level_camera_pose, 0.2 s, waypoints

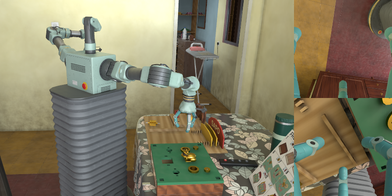R 219 585 1320, -5 100 -2, -82 -5 -57, 71, tips 0 -44 146, 38 22 146, -37 22 146. L -465 399 2139, 0 100 0, 73 0 -68, 142, tips 0 82 147, 71 -41 147, -71 -41 147. Base. Camera 737, 0 30 95, 100 -1 0
R555646580495600498418495443071t500500500i500500500m500500500 L384600785500600500573500432142t500500500i500500500m500500500 B500500500

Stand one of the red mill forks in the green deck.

R555649602496600498431496428072i500501500
